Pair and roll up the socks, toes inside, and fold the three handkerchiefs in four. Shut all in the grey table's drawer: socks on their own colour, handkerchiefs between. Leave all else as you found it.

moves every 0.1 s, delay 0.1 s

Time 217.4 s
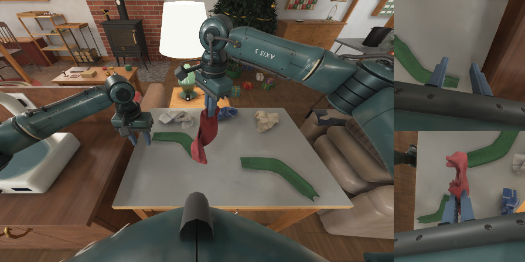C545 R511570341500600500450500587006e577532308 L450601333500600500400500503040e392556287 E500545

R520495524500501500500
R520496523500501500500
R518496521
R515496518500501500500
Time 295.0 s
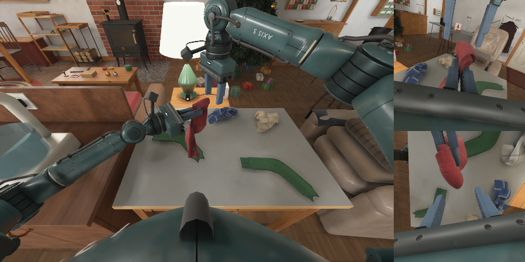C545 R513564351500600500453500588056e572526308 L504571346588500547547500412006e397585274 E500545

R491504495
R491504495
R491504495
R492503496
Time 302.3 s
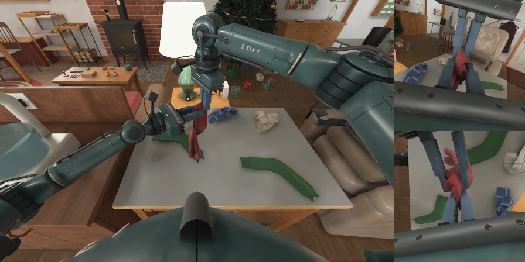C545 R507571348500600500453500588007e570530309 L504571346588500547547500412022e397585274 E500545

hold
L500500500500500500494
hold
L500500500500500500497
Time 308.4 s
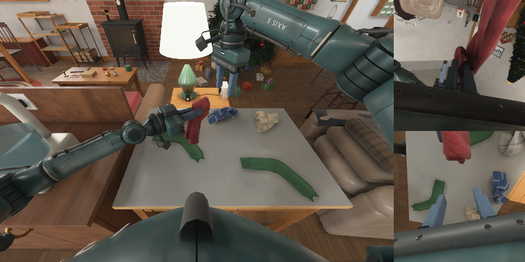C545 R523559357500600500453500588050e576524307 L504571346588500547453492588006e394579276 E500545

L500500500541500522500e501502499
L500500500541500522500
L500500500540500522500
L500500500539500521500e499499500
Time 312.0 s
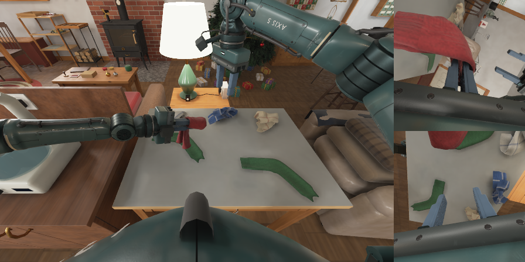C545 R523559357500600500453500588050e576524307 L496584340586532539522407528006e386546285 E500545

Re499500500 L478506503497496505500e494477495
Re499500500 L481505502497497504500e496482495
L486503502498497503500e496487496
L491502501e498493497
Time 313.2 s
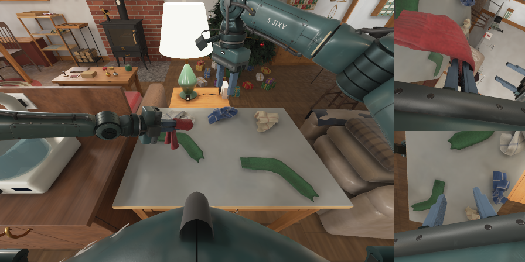C545 R523559357500600500453500588050e576524307 L486587342581541543530409529006e383533282 E500545

L501500500530515516500
L500500500536518519500
L500499501539519521500
L500499500539519521500
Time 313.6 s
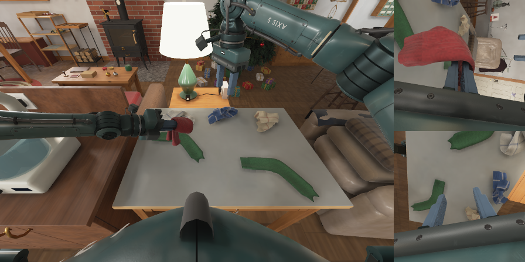C545 R523559357500600500453500588050e576524307 L486586342581541543555421472006e383534282 E500545

L500500500539519521500
L500500500539520521500
L500500500539520521500
L500500500539519521500
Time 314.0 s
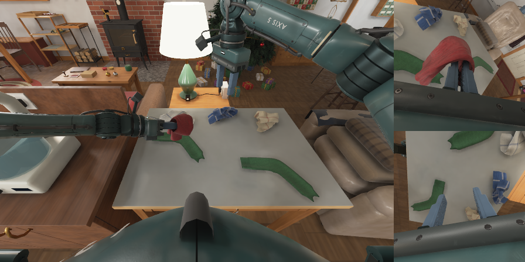C545 R523559357500600500453500588050e576524307 L486586342581540543557464427006e383534282 E500545

L500500500539519520500
L500500500538519520500
L500500500533516518500
L500500499525513514500
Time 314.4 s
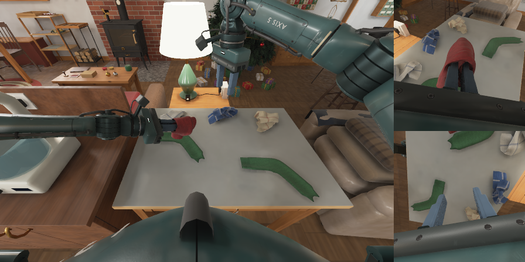C545 R523559357500600500453500588050e576524307 L486586342581540544535527410006e383535281 E500545

L500500499514507507500
hold
hold
hold
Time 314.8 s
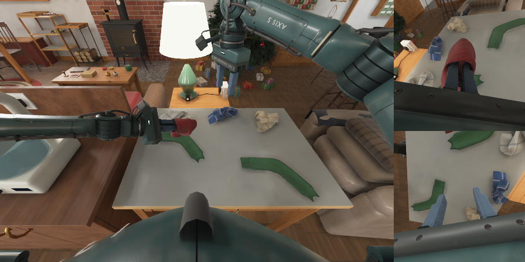C545 R523559357500600500453500588050e576524307 L486586342581539544524546415006e383535281 E500545

hold
hold
hold
hold
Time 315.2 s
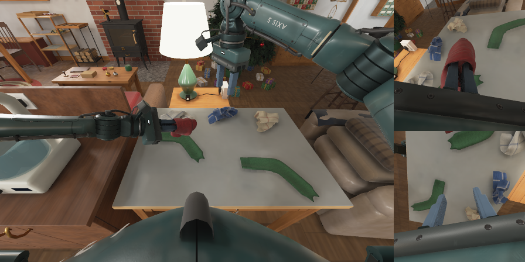C545 R523559357500600500453500588050e576524307 L486586342581539544524546414006e383535281 E500545

hold
hold
hold
hold
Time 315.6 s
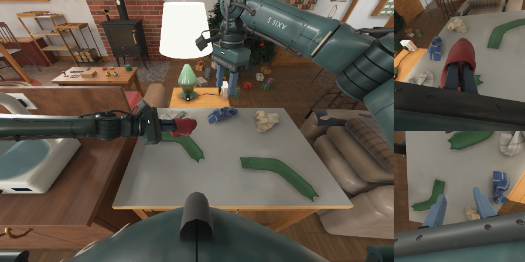C545 R523559357500600500453500588050e576524307 L486586342581539544524545414006e383535281 E500545

hold
hold
hold
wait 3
R495504497500500501535 L495505493499499501500
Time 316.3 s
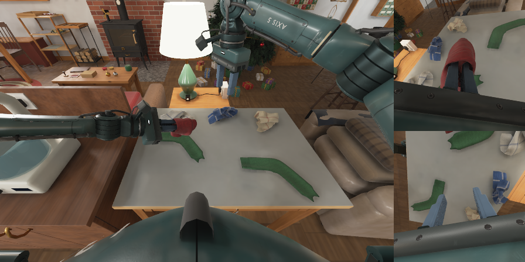C545 R523559357500600500453500588050e576524307 L486586342581539544524545414006e383535281 E500545

R489509493499499502500 L490510485497498501500
R485512490498499503500 L486513478496497500500
R483512489498498504500 L484514474495496500500
R481514488498498504500 L482516471495496501500
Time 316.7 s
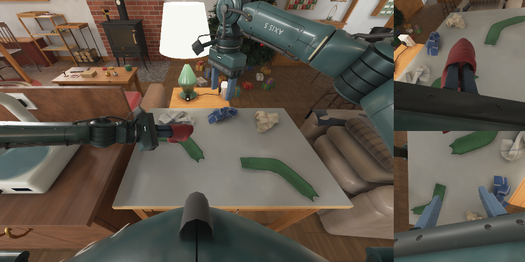C545 R519562354498600498452500588074e575526308 L482590336580541544526542413006e379537277 E500545

R480515487498498504500 L481517469494496501500
R479516486498498504500 L479519468494495501500e484510468
R478516486497498504500 L479519467494494501500
R477518485497498505500 L479520467493495501500
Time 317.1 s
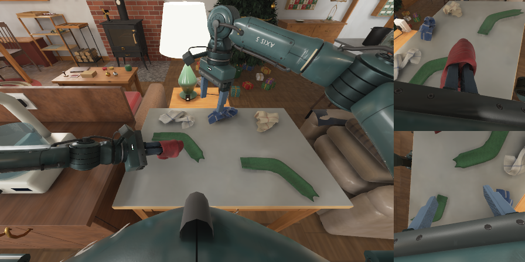C545 R511568349492600495449500586085e574530308 L474597323576546546532535412006e372540265 E500545

R476518484497498505500 L479520468493495501500
R476519485497498505500 L480521470494495500500
R476519485497498505500 L481521472495496500500
R476519485497498505500 L484520476495497501500
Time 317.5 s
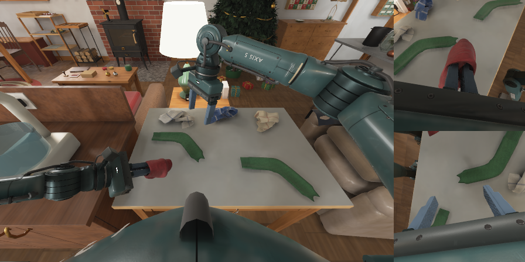C545 R499577341484598490446500584085e571538309 L464606307571551548540526412006e367543246 E500545

R476519485497498505500 L486519480496497501500
R477519486497498504500 L489519485497498500500
R478519486498498504500 L491518491498499500500
R479519488498499504500 L494517497
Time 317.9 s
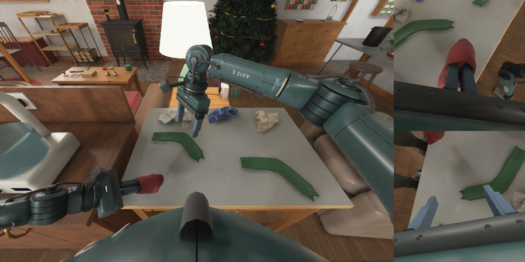C545 R489585335478596485444500583085e567544310 L458614300569554548543522412006e366544240 E500545

R480518489497499504500 L496516500
R482518490497499504500 L497516502
R483518491498499504500 L498516504
R485517492498500503500 L498514505
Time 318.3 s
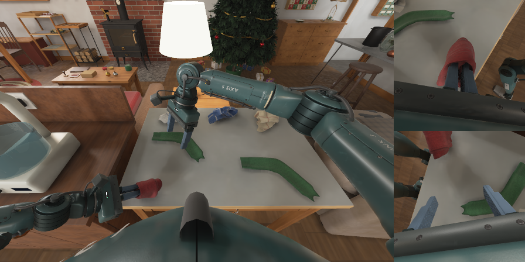C545 R481592331474595481443500582085e564548310 L456621300569555547543521412006e367547241 E500545

R486517493498500502500 L497513505
R485517493498500503500 L496511505
R485518494498500503500 L496510506
R486519494499500503500 L495509507
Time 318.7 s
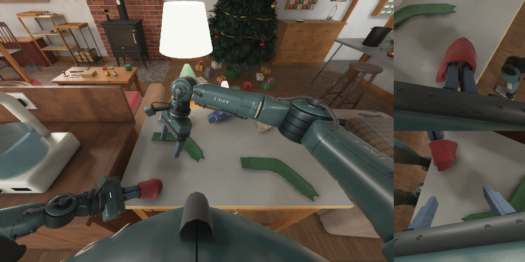C545 R475600327470593478442501582085e560553309 L455626302569555548543521412006e367552241 E500545

R486519494499500503500 L494509508
R487518494498500503500 L494507508
R487518494 L494505509
R489517495499500502500 L493504509
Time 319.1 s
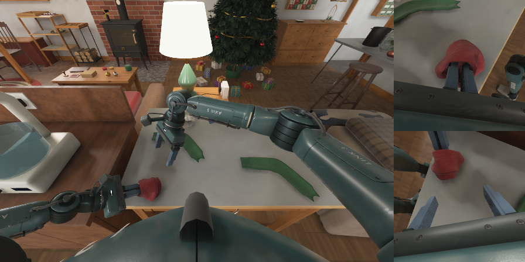C545 R468608325466591476442500582085e556559308 L453630305569554548543521412006e368556240 E500545

R489515496499500502500 L493503509e502506497
R490514497499500502500 L494502509e502506497
R491513497499500502500 L494503508
R493511497 L495502507
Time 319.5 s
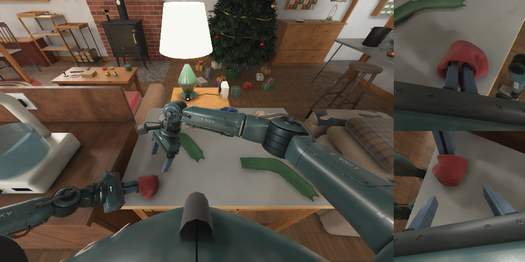C545 R464616323463589474442500582085e552563306 L450632309569554547543521412006e369559239 E500545

R495507498499500501500 L495502506
R497504499
hold
L496501504500501500500
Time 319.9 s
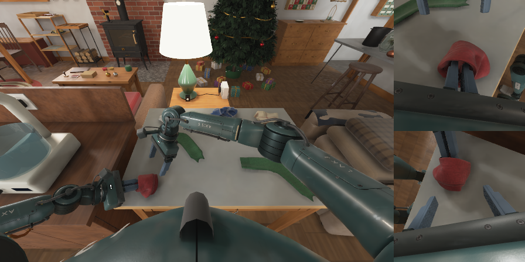C545 R461619322462588473442500582085e550565305 L449632311568555548544521413006e369560239 E500545

hold
hold
hold
hold
R496503496501500499493
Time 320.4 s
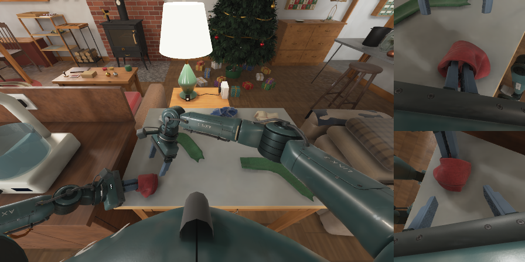C545 R461619322462588473442500582085e550566305 L449632311568555549545521413006e369560239 E500545

R493507492502500498500
R491510489502500497500
R491510489502501497500
R491511490502500497500
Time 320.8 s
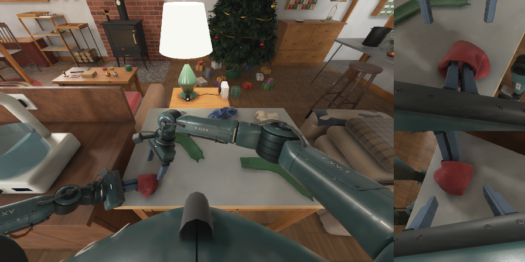C545 R459621319464590475442500582085e548566305 L449632311568555549545521413006e369560239 E500545

R492511492
R494511495
R496510497500500499493
R496510498
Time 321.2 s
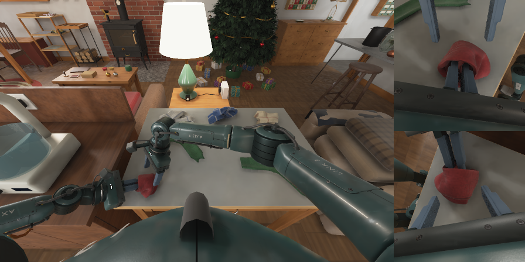C545 R456626315466591476442500582078e544567304 L449632311568555549545521413006e369560239 E500545

R496511498500500500493
R497511498
R497511499500500500493
R497510499
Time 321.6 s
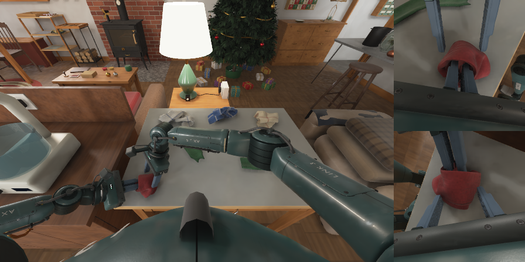C545 R455631314467591476442500582064e543569302 L449632311568555549545521413006e369560239 E500545

R497509499500500500493
R498507499
R499505500500500500493
R499503500
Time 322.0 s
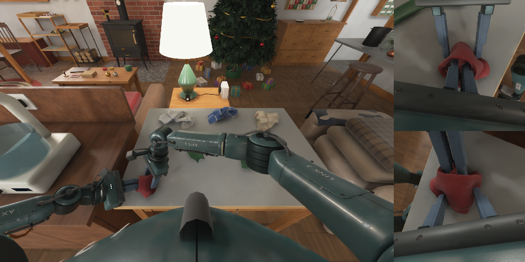C545 R454634314467591476442500582050e541571301 L449632311568555549545521413006e369560239 E500545

R499501500500500500493
hold
R500501500500500499493
hold
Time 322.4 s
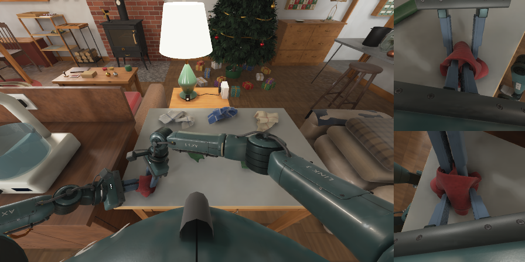C545 R454635314466591476442500582036e541571301 L449632311568555549545521413006e369560239 E500545

R499501500500500500493
hold
R499500500500500500493
hold
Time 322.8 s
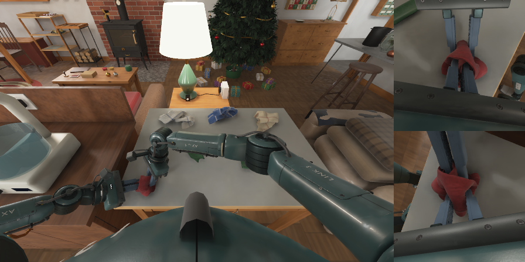C545 R454635314466591477442500582019e541571301 L449632311568555549545521413006e369560239 E500545

R499501500500500500493
hold
R500501500500500499495
hold
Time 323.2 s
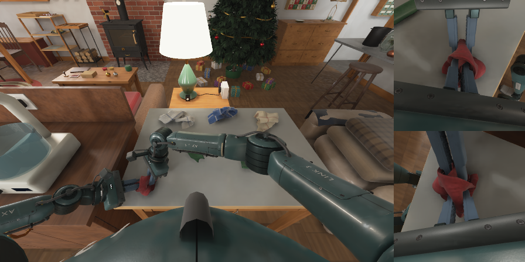C545 R453635314466591477442499582014e541571301 L449632311568555549545521413006e369560239 E500545

R500501500500500500495
hold
L496500503500502500506
R500500500 L498499503
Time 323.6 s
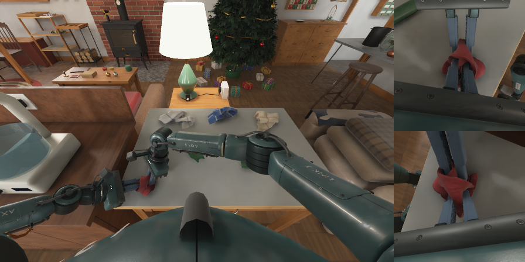C545 R454635314466591477443499582013e541571301 L449632311568555548545521413006e369560239 E500545

R501499500 L500498503
R503498500 L502496502
R504498500 L504495501
R503498500 L506496500
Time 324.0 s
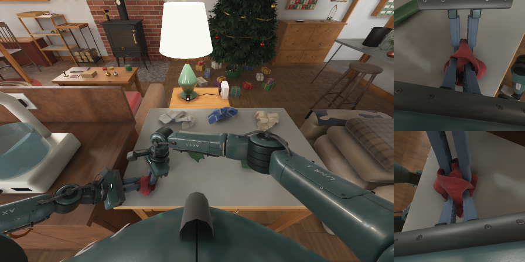C545 R455635314467591477443500582013e543571301 L450632312568555548545521413013e369559240 E500545

R502499500 L505497500
hold
R501500500
hold
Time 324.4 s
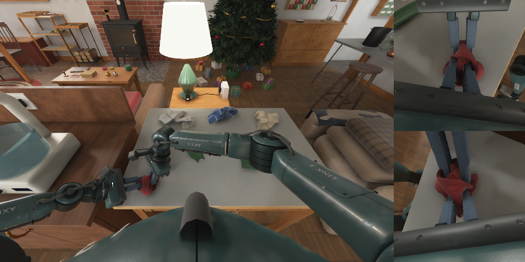C545 R456634314467591477443500582012e544571302 L451630312569555547544521412013e369558241 E500545

R501500501
R503500502 L501499501
R505500503
R506501504 L500499500
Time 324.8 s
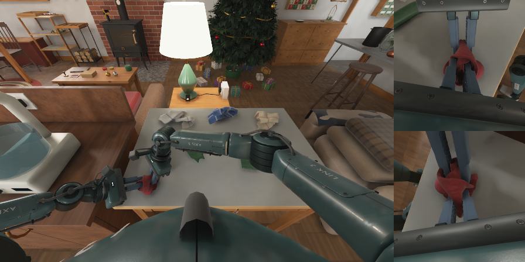C545 R456634314466591477443500582012e545571302 L451630312569555547543521412013e369558242 E500545

R506501505
R507500505
R508500505 L500499500
R508500505
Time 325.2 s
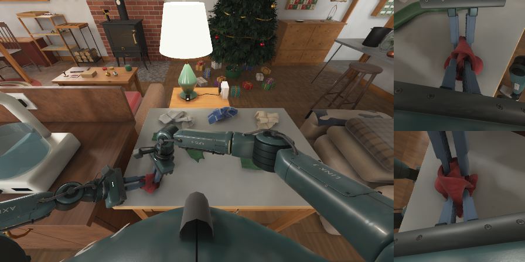C545 R459634316467591477442500582012e547571302 L451630312569555547543521412013e369558242 E500545

R507500505 L500499500
R506500505
R506500505
R505500504 L500499500
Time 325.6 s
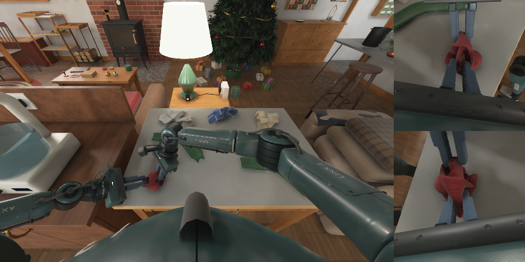C545 R462634318466591477442500582012e549571303 L451630312569555547543521412012e369558242 E500545

R504500503
hold
R501501500
hold
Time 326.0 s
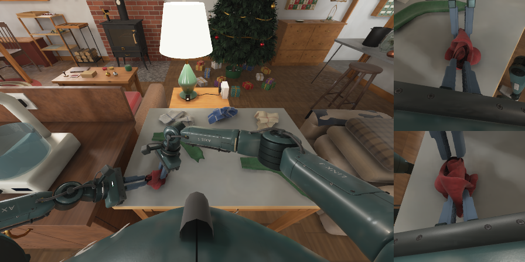C545 R464634320467591477443500582012e550570303 L451629312569555547543521412012e369558242 E500545

hold
hold
R500500500
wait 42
L499493501500500500518
L499485501
L499480502
L499477503
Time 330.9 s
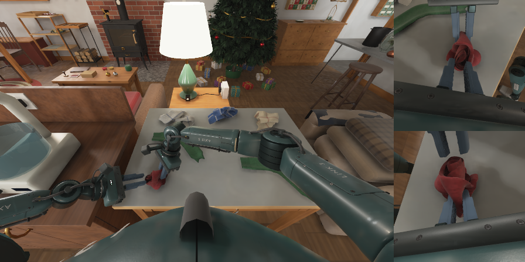C545 R464634320467591477442500582012e550571303 L451626312569555547543521412023e368555242 E500545

L499476503
L499476503
L499480503
L499484504
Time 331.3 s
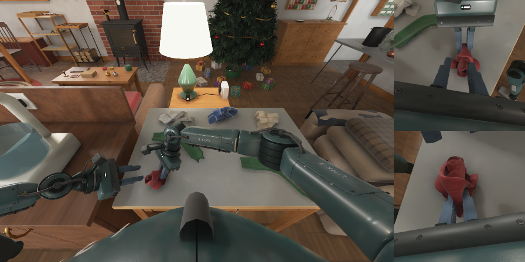C545 R464634320466591477442500582012e550571303 L450616313569555547543521412030e367548241 E500545

L498489506500499500500
L498492508499498501500
L497493510497496501500
L497493512496495502500
